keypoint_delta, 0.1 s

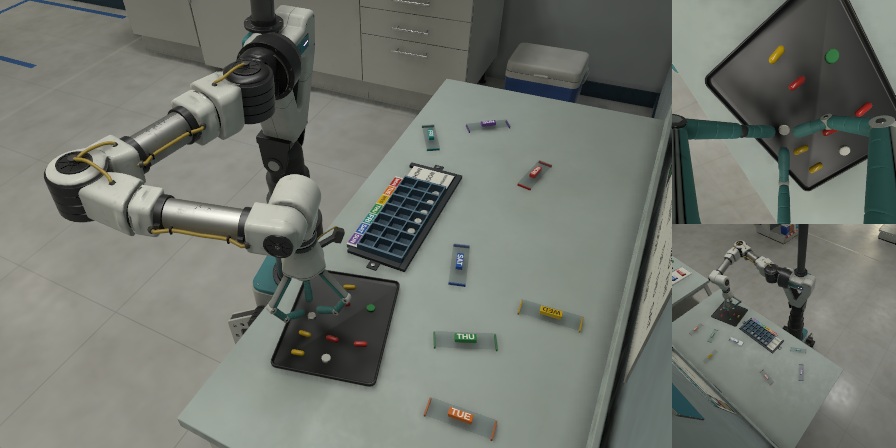R -109 884 699, 0 100 -1, 13 -1 -99, 27, tips 0 -20 167, 17 10 167, -18 10 168. Base. Camera 1744, -5 68 74, 100 7 0

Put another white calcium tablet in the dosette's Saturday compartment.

R501519500500501496499501505t500500500i500500500m500500500 B500500500
